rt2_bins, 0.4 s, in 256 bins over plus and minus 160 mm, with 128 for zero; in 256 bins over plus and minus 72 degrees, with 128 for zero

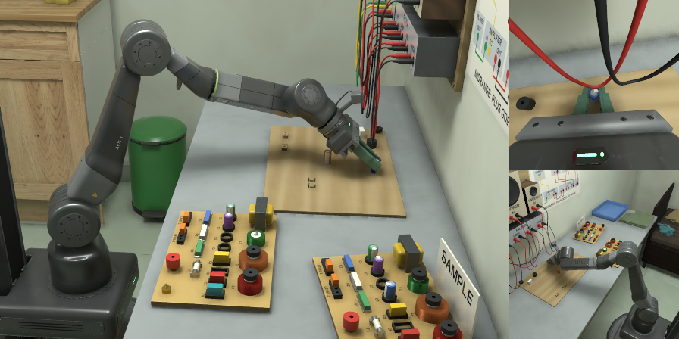R 751 87 35, 75 -5 -66, -7 -100 0, 17. Base. Camera 565 -1333 735, -6 89 -46, 100 7 1

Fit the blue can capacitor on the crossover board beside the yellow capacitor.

0 124 128 131 128 128 128 228 128 128 128
